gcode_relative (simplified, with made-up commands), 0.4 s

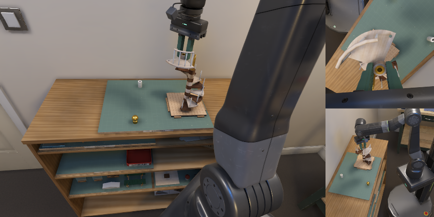R 424 -254 1128, 0 1 -100, 100 8 0, 22. Base. Camera 75 242 1409, 48 -57 -67, -72 -69 7

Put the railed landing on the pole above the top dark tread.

G91 G1 X-34.1 Y-28.1 Z20.1 A-0.4 B0.4 C-30.7 S0.0
